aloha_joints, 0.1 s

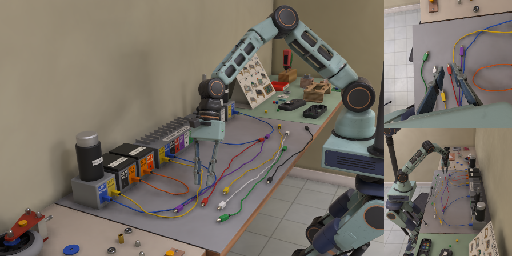R joints -14 43 42 96 -15 37 -46, 385 467 88, -7 37 -93, 98 20 0, 25. Torso joints 307. Base. Camera -190 1489 661, 48 -81 -33, -86 -50 -3
[-0.248, 0.757, 0.740, 1.671, -0.267, 0.650, -0.800, 0.18, 0.307, 0.000, 0.000, 0.000]

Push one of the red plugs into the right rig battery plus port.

[-0.249, 0.763, 0.734, 1.678, -0.270, 0.636, -0.797, 0.18, 0.307, 0.000, 0.000, 0.000]
